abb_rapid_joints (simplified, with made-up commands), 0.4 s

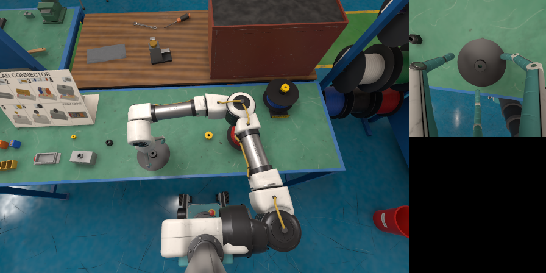R joints 94 -4 -91 92 -98 82 34, 388 248 72, 11 14 -98, -45 -88 -17, 127, tips 0 -71 200, 60 35 199, -60 35 199. Torso joints 305. Base. Camera 95 -5 984, 36 -2 -93, -5 -100 0
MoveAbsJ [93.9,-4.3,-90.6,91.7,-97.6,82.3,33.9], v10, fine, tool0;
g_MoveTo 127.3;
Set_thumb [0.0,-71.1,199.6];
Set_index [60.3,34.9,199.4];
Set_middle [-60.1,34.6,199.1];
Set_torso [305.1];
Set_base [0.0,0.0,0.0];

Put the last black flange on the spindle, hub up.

MoveAbsJ [90.0,-10.0,-94.3,79.4,-93.8,85.5,27.0], v150, fine, tool0;
g_MoveTo 89.6;
Set_thumb [0.0,-50.8,199.1];
Set_index [42.6,25.1,199.4];
Set_middle [-42.1,24.4,199.1];
Set_base [0.0,0.1,0.0];
